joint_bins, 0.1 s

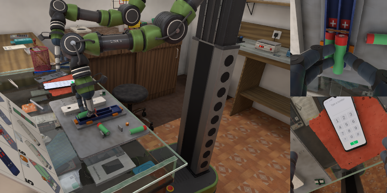R joints 1 29 71 39 -87 108, 671 -162 133, 3 1 -100, -29 -96 -2, 126, tips 0 -75 146, 12 74 147, -12 74 147. L joints -5 33 55 -28 -98 -80, 639 194 63, -5 -20 -98, -14 97 -19, 11, tips 0 16 144, 12 -13 146, -12 -13 146. Torso joints 838. Base. Camera 762 871 488, -41 -78 -47, -89 45 5

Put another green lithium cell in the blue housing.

128 128 128 128 128 128 255 128 128 128 128 128 128 128 128 128 129 128 127 131 129 128 0 128 128 128 128 128 128 128 128 128 128 128 128 128
